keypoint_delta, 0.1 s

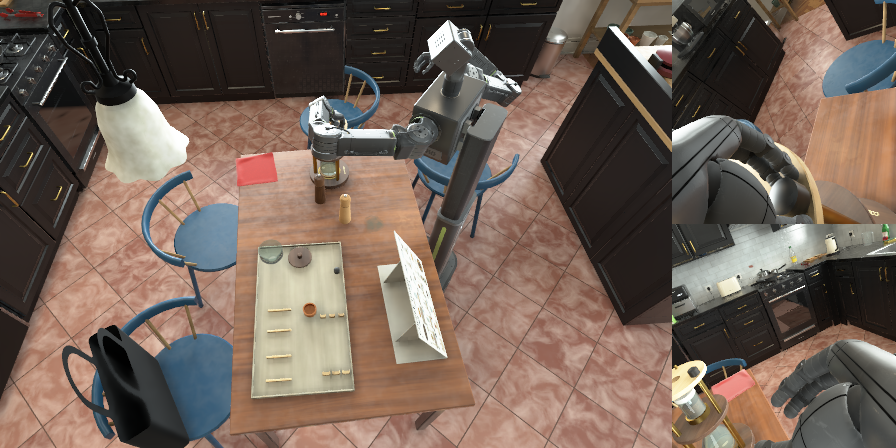R 378 1068 1619, -53 50 -68, -79 0 62, 27, tips 13 20 105, 18 59 106, 3 59 106, -11 60 102, -23 61 92. L 2 1171 1331, -1 100 -1, -60 -2 -80, 26, tips 13 -21 104, 20 -59 105, 5 -59 105, -8 -36 47, -18 -35 43. Base. Camera 1516, 0 81 58, 100 0 0

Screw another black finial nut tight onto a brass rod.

R500500500t500500500r500499500l500500500 L501498500520502490482500516t500501500i500498500m500500499r500500500l500500500 B500500500
